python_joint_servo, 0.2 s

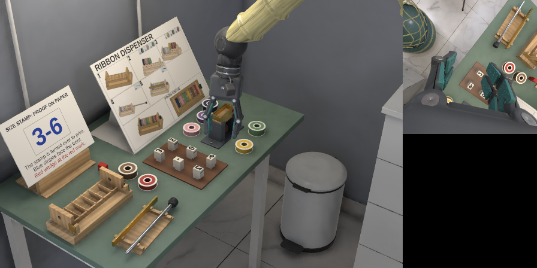R joints 154 7 -21 112 31 -47 61, 660 -366 205, 10 31 -94, 97 -26 1, 63. Torso joints 563. Camera 754 986 1153, -2 -81 -58, -100 3 0
arm.servo_j([2.692, 0.115, -0.362, 1.961, 0.543, -0.826, 1.057])
arm.gripper.move(0.063)
torso.move(0.563)

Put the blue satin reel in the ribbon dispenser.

arm.servo_j([2.686, 0.147, -0.352, 1.926, 0.465, -0.890, 0.968])
